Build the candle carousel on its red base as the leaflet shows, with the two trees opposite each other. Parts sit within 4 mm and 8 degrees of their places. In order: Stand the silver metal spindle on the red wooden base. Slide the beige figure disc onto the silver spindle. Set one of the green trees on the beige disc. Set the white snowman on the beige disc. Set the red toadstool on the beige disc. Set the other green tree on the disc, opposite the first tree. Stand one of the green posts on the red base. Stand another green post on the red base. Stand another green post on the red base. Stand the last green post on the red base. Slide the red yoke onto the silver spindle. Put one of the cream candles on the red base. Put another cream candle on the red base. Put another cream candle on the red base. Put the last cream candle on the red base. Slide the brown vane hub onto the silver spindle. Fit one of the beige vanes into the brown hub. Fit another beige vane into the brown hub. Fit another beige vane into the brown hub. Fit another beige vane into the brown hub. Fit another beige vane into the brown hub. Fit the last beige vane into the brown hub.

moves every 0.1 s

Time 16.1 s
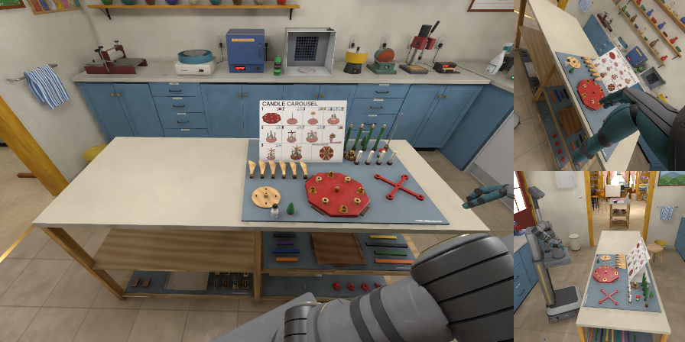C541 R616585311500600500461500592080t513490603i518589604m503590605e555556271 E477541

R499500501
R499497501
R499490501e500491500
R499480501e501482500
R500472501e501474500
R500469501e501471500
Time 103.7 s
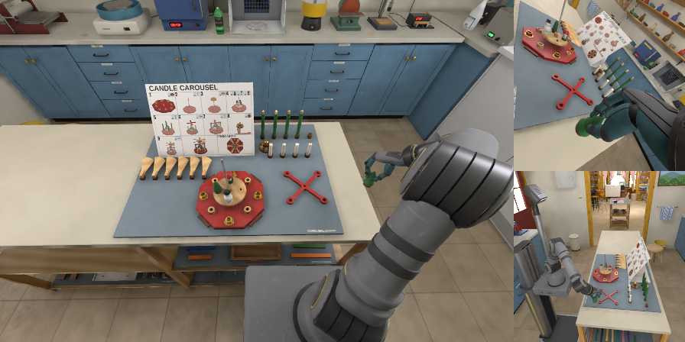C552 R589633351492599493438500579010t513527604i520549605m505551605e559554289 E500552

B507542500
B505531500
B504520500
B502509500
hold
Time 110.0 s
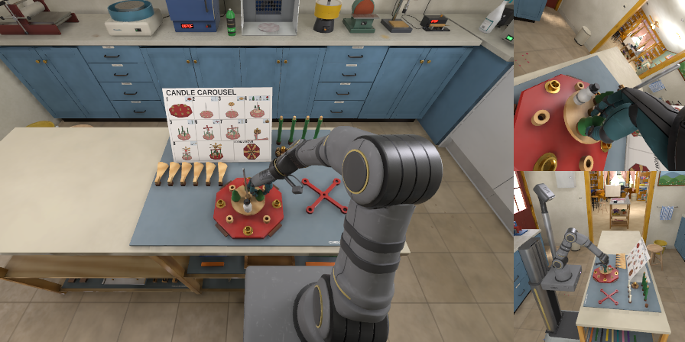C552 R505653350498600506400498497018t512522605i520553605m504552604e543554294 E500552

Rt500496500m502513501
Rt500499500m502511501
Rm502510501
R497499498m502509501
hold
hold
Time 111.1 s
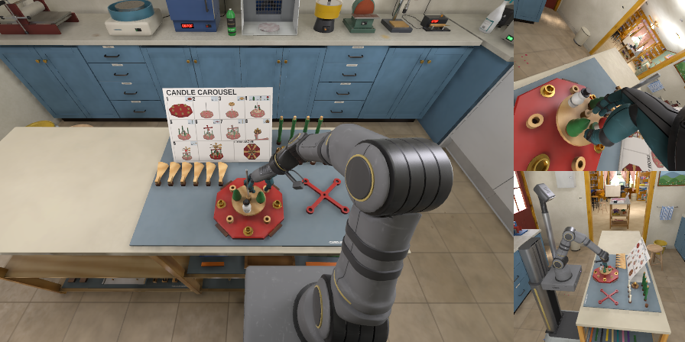C552 R505646350498600506400498498032t512519604i520559605m506567606e543552291 E500552

R501455500500502500500m501499500
R504457505500505501500m500499499
R511461517500511502500m500495499
R519465532500517502500m499495500
R525472545500523503500
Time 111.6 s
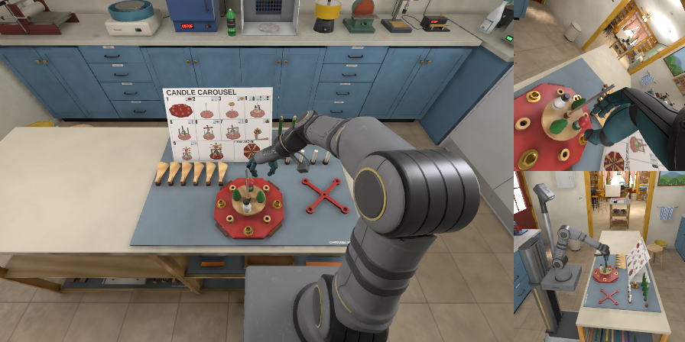C552 R508630356497600506401497510029t512519604i520559605m506562605e543549284 E500552

R528479554499525503500t500502500m500501500
R528486559499526503500t501506499i500497500m500499499
R526492561499527502500t500501500i500500501m500499500
R524496562500527501500t500504500i500498500m500496500
R523499563500527501500t500497501i500502500m500499501
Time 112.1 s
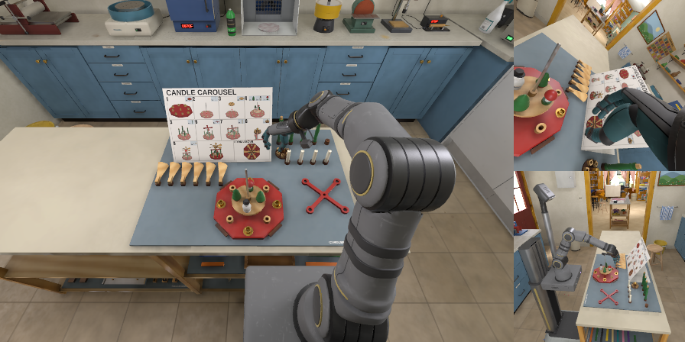C552 R518626378497600506410494543024t513522604i520558605m505560605e545553292 E500552

R522500563500527501500
R522500563501527502500
R522499562501527502500t500498500
R523498561502527502500
R523497560502527502500
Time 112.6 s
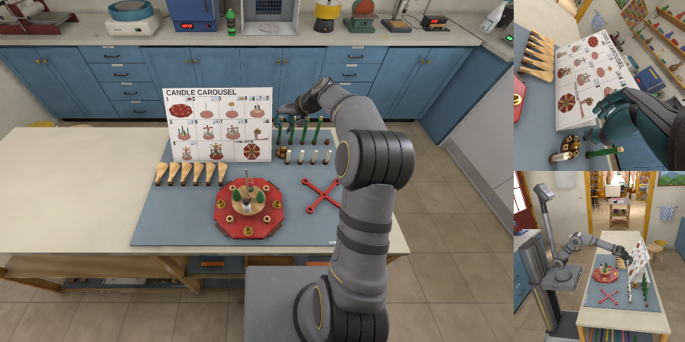C552 R526625402496600507431493572028t513519605i520560605m505560606e545561305 E500552

R524499559503527502500
R524501558503527502500
R525505557503527502500
R524510555503527502500
R523516551503526502500
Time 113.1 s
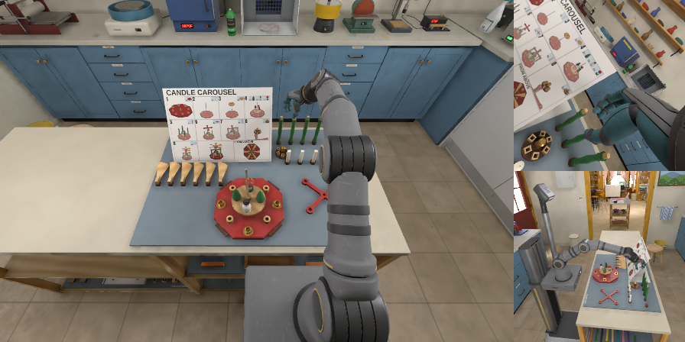C552 R536627424497599510462489592029t513519605i520560605m505560606e543575317 E500552

R517522541503523502500
R513525530503520501500
R507519518
R503511509502507500500
hold
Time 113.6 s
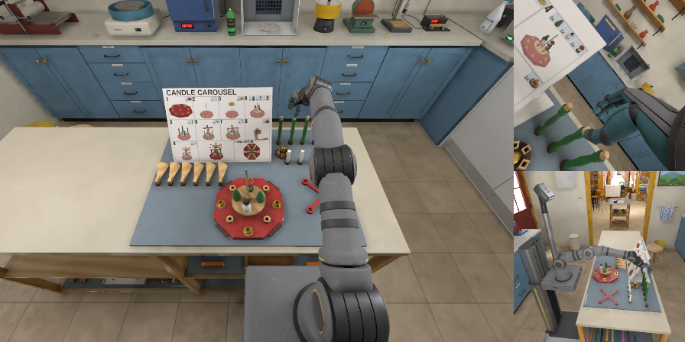C552 R540634434498599513482486597029t513519605i520560605m505560606e542589324 E500552

hold
R501500500
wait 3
R501500499
R502500499
hold
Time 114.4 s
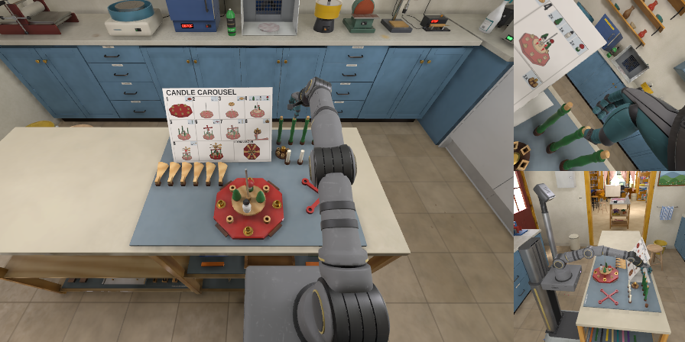C552 R540634434498599514482486597029t513519605i520560605m505560606e542588324 E500552

R502500500500501500500
R501499500
hold
hold
hold
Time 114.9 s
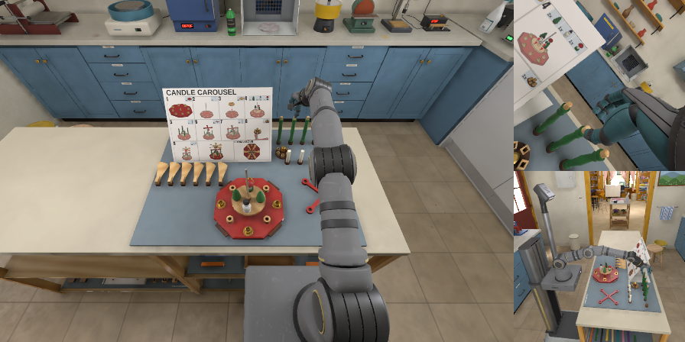C552 R540634434498599514483486597029t513519605i520560605m505560606e542588324 E500552

R503510500
R504520501t500503500i500498500m500496500
R505528501t500505500i500495500m500494500
R504527501t500505500
R502520500t500505500i500495500m500494500
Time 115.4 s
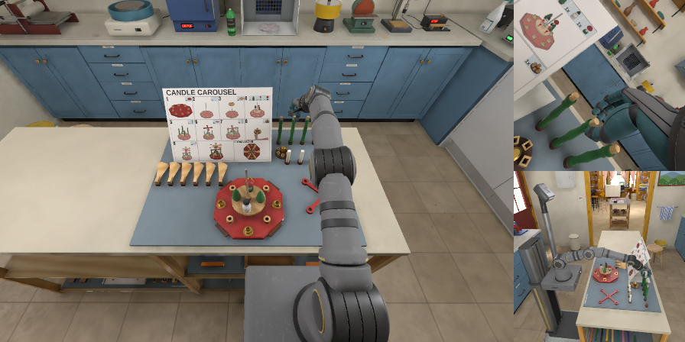C552 R542642434498599514483486597019t513523605i520556605m505555606e542590325 E500552

Rt500504500i500495500m500494500
Rt500504500i500495500m500494500
Rt500504500i500495500m500494500
Rt499500500i500495500m500499499
Rt500502500i500499500m500498499
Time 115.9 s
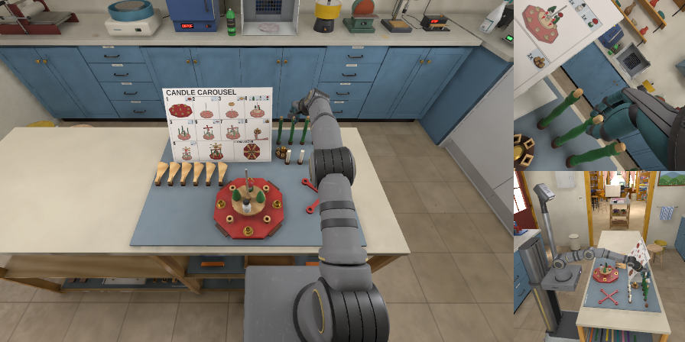C552 R542644434498599514483486597012t513525605i520550606m506549606e543591325 E500552

Rt500507498i499498499m500497498
Rt501512497i499497499m500495498
R501494500t501509497i499497499
R501484500
R500474498500499501500
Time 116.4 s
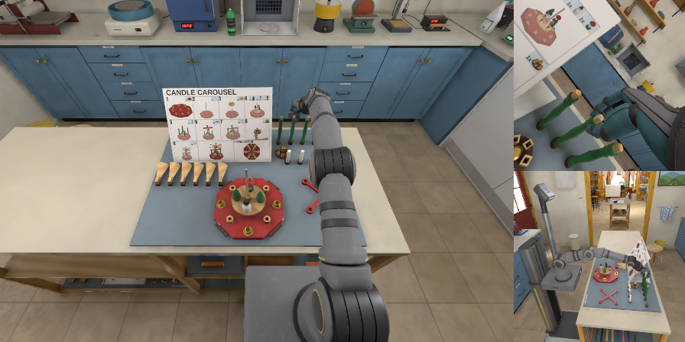C552 R542641434498599514483486597010t513527604i520550606m506549606e543591325 E500552

R497467494500496501500
R492465483499492501500
R483465468499487501500e496452477
R476470453499483501500e495440466
R469477441499481501500t501509497i499496498m499495498
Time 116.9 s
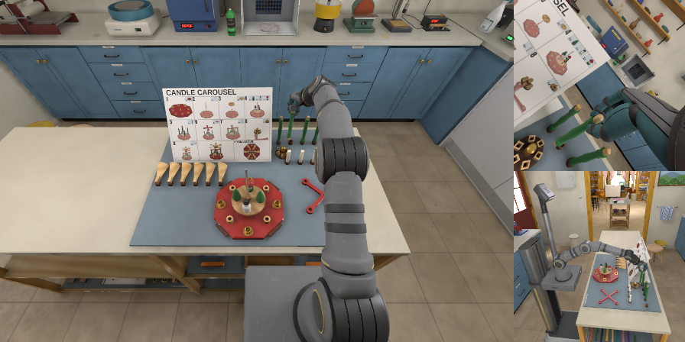C552 R536629425495599513470486594010t513527604i520550606m506549605e542578319 E500552

R468484435499480501500t501510497i499495498
R467491431498480501500t501511497m499494498
R468494430499480501500m500495498
R469496429499481501500t500511497
R471496429500481501500
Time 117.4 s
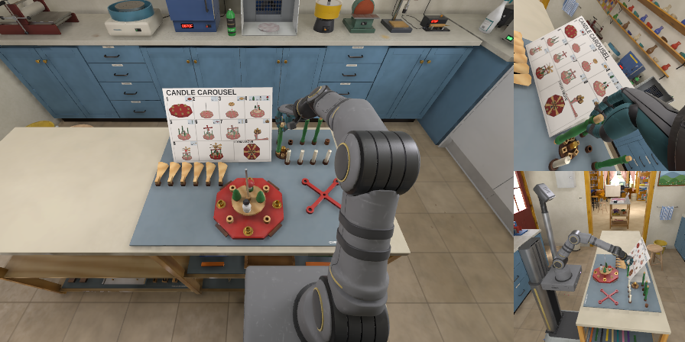C552 R525626401491599511449486585010t513527604i520550605m505548605e543558301 E500552

R472498428500481501500
R472503429500481500500
R473509431500482500500
R477516440499484499500
R483522454499487499500
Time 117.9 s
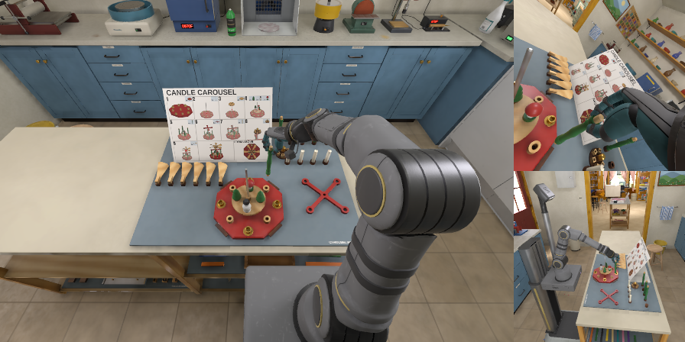C552 R513628372489599510429485569010t513527604i520550605m505548605e543549284 E500552

R489521471499490499500
R495515485
hold
hold
hold
hold
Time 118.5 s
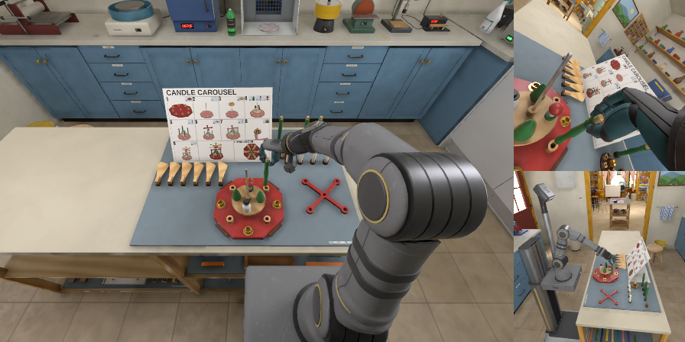C552 R511633367489599508424486564010t513527604i520550605m505548605e543549282 E500552

hold
hold
R500500501
hold
hold
R500500501
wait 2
R502504499500500499500
R503508498501500499500
R503511498
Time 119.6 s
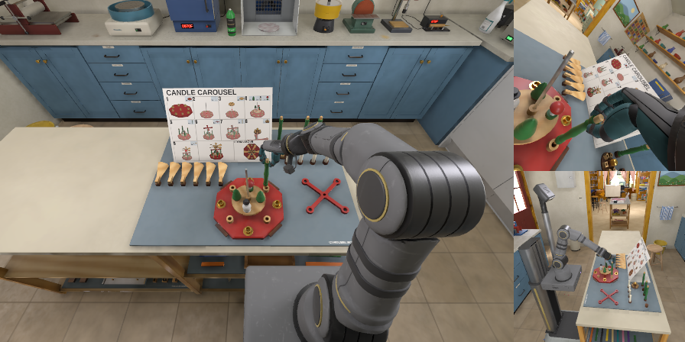C552 R511634367489599508424487564010t513527604i520550605m505548605e543549283 E500552

R502512499501501499500
R501514500
R501515500
R501512500
hold
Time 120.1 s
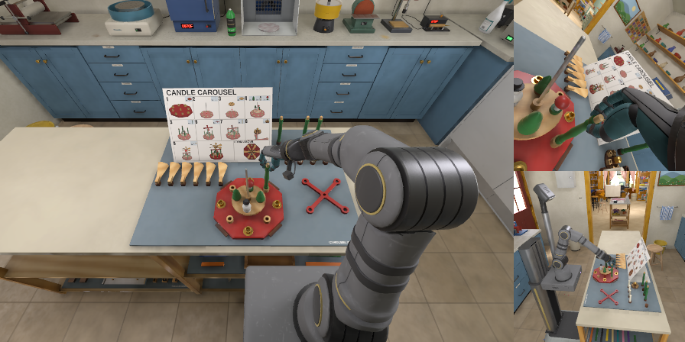C552 R512639366490599509424487564010t513527604i520550605m505548605e543550285 E500552

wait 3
Rt500508498i499496499m500496499
Rt500503500i500499500m500499500
Rt500499500i500501500m500501500
Rt500499500i500501500m500501500
Rt500498500i500502500m500502500
Rt500498500i500502500m500503500
Rt500495500i500505500m500507500
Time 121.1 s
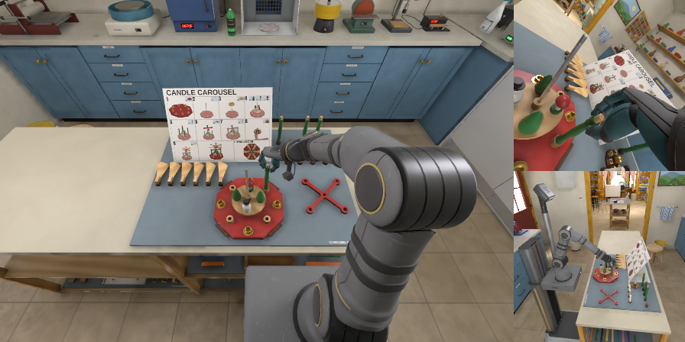C552 R512640366490599509424487564015t513524605i520553605m506552606e544550285 E500552

Rm500507500
Rt500498500
Rm500502499
Ri500501500
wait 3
R500487501
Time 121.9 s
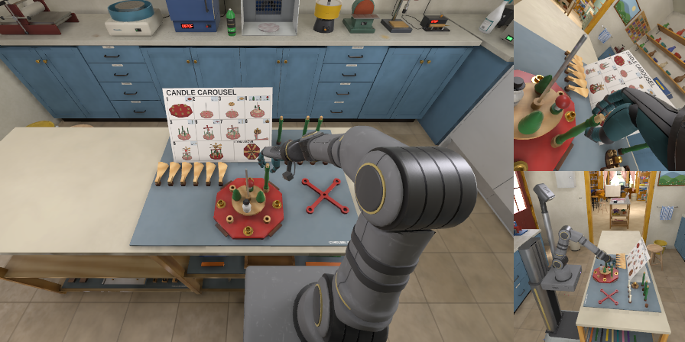C552 R512640366490599509424487564023t513521605i520558606m506558605e544550285 E500552

R500475501t500499500
R500464502
R501462506500502500500i500501500m500501500
R505465520499506501500t500499500
R509470535499510501500t500499500m500502500
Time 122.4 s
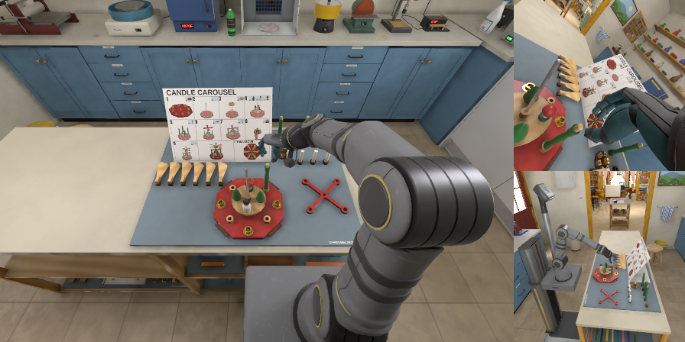C552 R512627369490599509427487566025t513520605i520558606m506558605e543548280 E500552

R513478552499514502500i500501500m500501500
R515485564499516501500t500499500m500501500
R517493570499518501500
R518499573499519500500t500499500i500501500m500501500
R519503574500519500500
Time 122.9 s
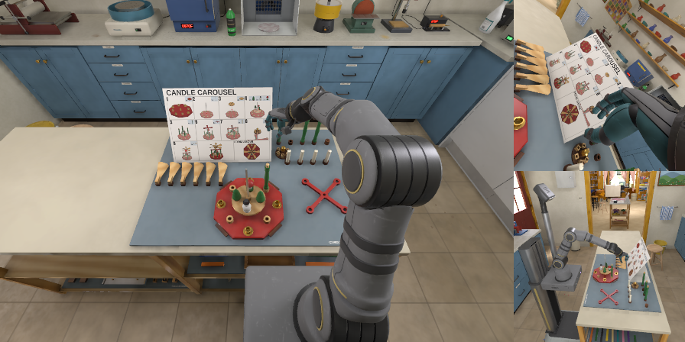C552 R518622394491599509443488581027t513519605i520559606m506560605e543554294 E500552

R519504575500520500500
R518506574501520500500
R518509574501521500500
R516516571502521499500
R515523567503521499500
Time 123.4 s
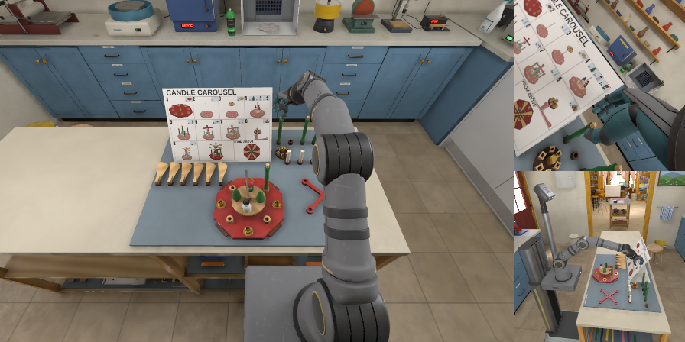C552 R525626422494599510467488594028t513519605i520560606m506560605e539571314 E500552

R510528553503518499500
R506529537502515499500
R503522520502510499500
hold
R501505504
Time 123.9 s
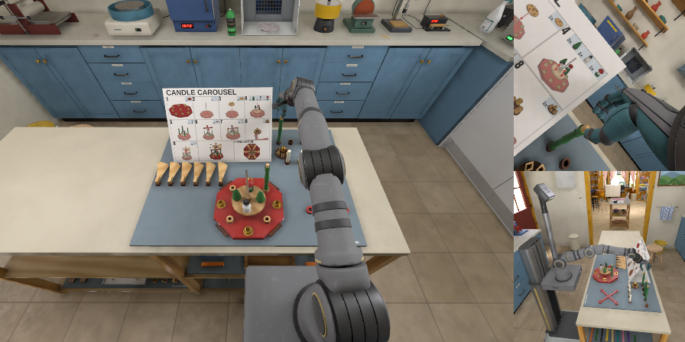C552 R527634434497599513482487598028t513519605i520560606m506560605e537590324 E500552

hold
hold
hold
R501509499
R502519498t500504500i500496500m500498500
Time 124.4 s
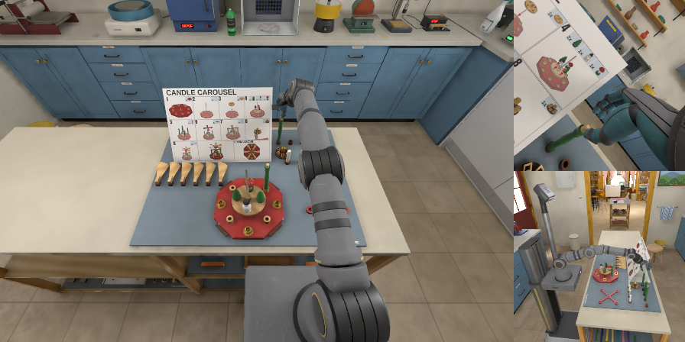C552 R528636435498599514483486598028t513519605i520560606m506560605e537591325 E500552

R502526498t500506500i500494500m500495500
R502526499i500494500
R501518499t500505500i500494500m500495500
Rt500505500i500494500m500495500
R500503500i500494500m500495500
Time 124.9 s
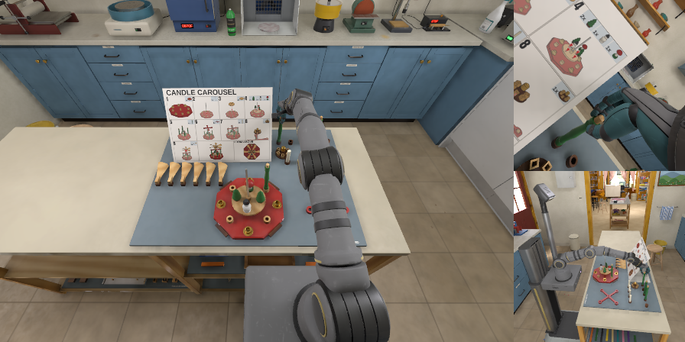C552 R528643434498599514483486598013t513526605i520551606m506553605e536591325 E500552

Rt500505500i500494500m500495500
Rt500502499i499498499m500499500
Rt501507498i499497499m500499499
R501499500t501511496i499496498m499497498
R501490500t501512496i499494498m499496498
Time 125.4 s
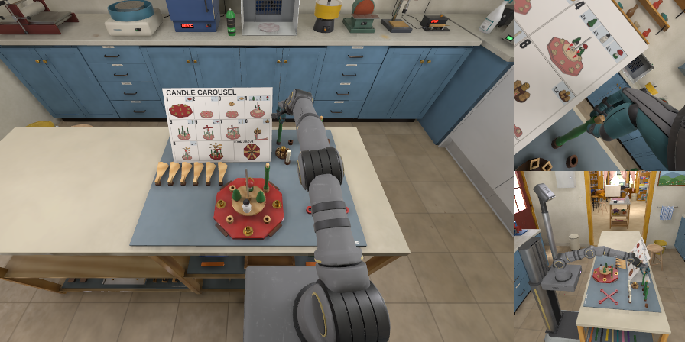C552 R528644434498599513483486598010t513528604i520550606m505552605e536591325 E500552

R501479499i499493498m499494498
R500468496500498499500
R499463489499494498500
R495463474498489497500
R490465458497484496500e498445471
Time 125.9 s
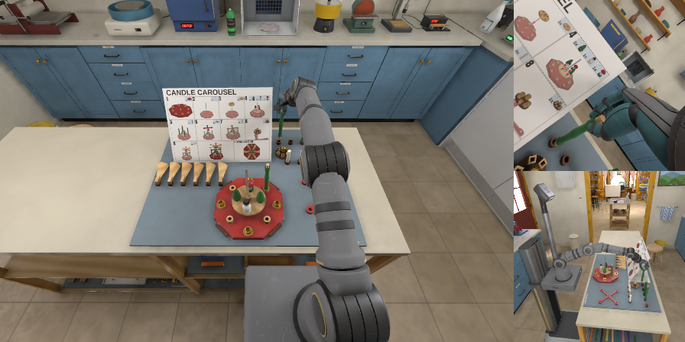C552 R528633432499599513478487597009t513529604i521548606m505552605e537585323 E500552

R481472444496480496500e498438461
R473480436496478497500e499442457
R464488436497477499500
R456494439497477502500
R450497443498478503500
